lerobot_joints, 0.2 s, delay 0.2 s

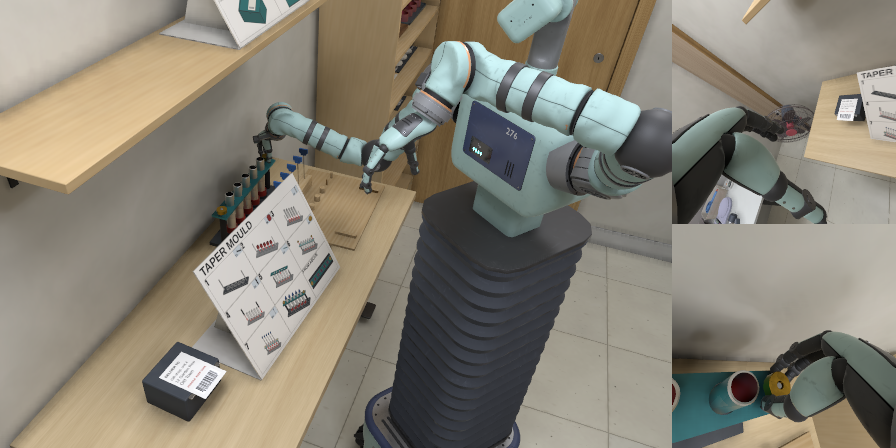R joints 13 24 46 84 12 -102 80, 309 -672 128, 1 0 -100, -9 -100 0, 24, tips 12 21 105, 22 56 106, 4 58 105. L joints 123 64 -86 109 122 -96 101, 441 113 551, 0 0 -100, -100 0 0, 81, tips 13 10 103, 18 -89 104, 3 -90 105. Torso joints 430. Base. Camera 948 743 1067, -43 -67 -61, -86 51 5
{"right_j1.pos": 12.9, "right_j2.pos": 24.0, "right_j3.pos": 45.7, "right_j4.pos": 83.8, "right_j5.pos": 11.7, "right_j6.pos": -102.2, "right_j7.pos": 79.9, "right_grip.pos": 29, "right_thumb_x.pos": 12.2, "right_thumb_y.pos": 20.8, "right_thumb_z.pos": 104.6, "right_index_x.pos": 21.8, "right_index_y.pos": 56.1, "right_index_z.pos": 105.5, "right_middle_x.pos": 4.2, "right_middle_y.pos": 57.7, "right_middle_z.pos": 105.0, "left_j1.pos": 123.0, "left_j2.pos": 64.0, "left_j3.pos": -85.6, "left_j4.pos": 108.7, "left_j5.pos": 121.9, "left_j6.pos": -95.6, "left_j7.pos": 100.7, "left_grip.pos": 100, "left_thumb_x.pos": 12.7, "left_thumb_y.pos": 10.3, "left_thumb_z.pos": 103.3, "left_index_x.pos": 17.8, "left_index_y.pos": -89.0, "left_index_z.pos": 104.3, "left_middle_x.pos": 3.4, "left_middle_y.pos": -89.5, "left_middle_z.pos": 105.2, "t1.pos": 429.9, "forward.pos": 0.0, "left.pos": 0.0, "turn_left.pos": 0.0}

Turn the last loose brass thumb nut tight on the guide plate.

{"right_j1.pos": -4.1, "right_j2.pos": 36.0, "right_j3.pos": 39.7, "right_j4.pos": 84.9, "right_j5.pos": 50.2, "right_j6.pos": -80.0, "right_j7.pos": 28.4, "right_grip.pos": 39, "right_thumb_x.pos": 12.4, "right_thumb_y.pos": 17.1, "right_thumb_z.pos": 104.6, "right_index_x.pos": 22.0, "right_index_y.pos": 60.9, "right_index_z.pos": 105.6, "right_middle_x.pos": 4.4, "right_middle_y.pos": 61.4, "right_middle_z.pos": 105.1, "left_j1.pos": 122.6, "left_j2.pos": 63.7, "left_j3.pos": -85.6, "left_j4.pos": 108.3, "left_j5.pos": 121.7, "left_j6.pos": -95.4, "left_j7.pos": 100.4, "left_grip.pos": 100, "left_thumb_x.pos": 12.7, "left_thumb_y.pos": 10.3, "left_thumb_z.pos": 103.3, "left_index_x.pos": 17.8, "left_index_y.pos": -89.0, "left_index_z.pos": 104.3, "left_middle_x.pos": 3.4, "left_middle_y.pos": -89.5, "left_middle_z.pos": 105.2, "t1.pos": 430.1, "forward.pos": 0.0, "left.pos": 0.1, "turn_left.pos": 0.0}
